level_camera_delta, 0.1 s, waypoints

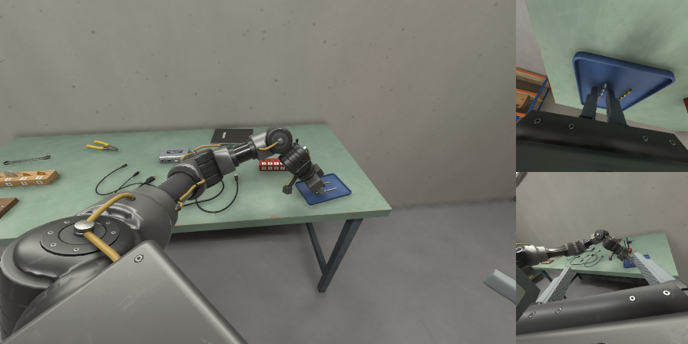R 323 247 129, -54 7 84, 84 9 54, 110. L 228 529 540, 57 80 17, -29 0 96, 16. Camera 551, 0 64 77, 100 0 0

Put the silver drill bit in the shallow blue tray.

R500500500 L500494500
